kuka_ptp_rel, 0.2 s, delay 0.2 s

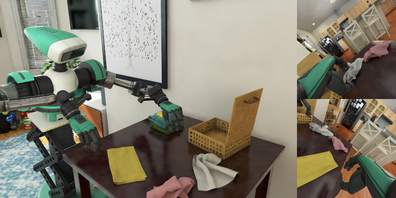R joints 114 60 -96 125 56 -69 74, 543 -143 886, 9 8 -99, 100 0 9, 40, tips 15 19 124, 23 74 125, 6 74 125, -10 40 66, -22 39 59. L joints 67 48 -45 98 41 -49 28, 702 196 882, 41 -11 -91, -88 23 -42, 45, tips 15 -17 124, 24 -77 125, 6 -77 125, -10 -41 65, -22 -40 59. Torso joints 140. Camera 1264 -603 1352, -63 71 -32, 75 66 -3

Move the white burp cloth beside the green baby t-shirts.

L: PTP_REL {A1 0.70, A2 -1.17, A3 -0.22, A4 -1.47, A5 -0.27, A6 -0.93, A7 0.22}
L: GRIP(45.7)
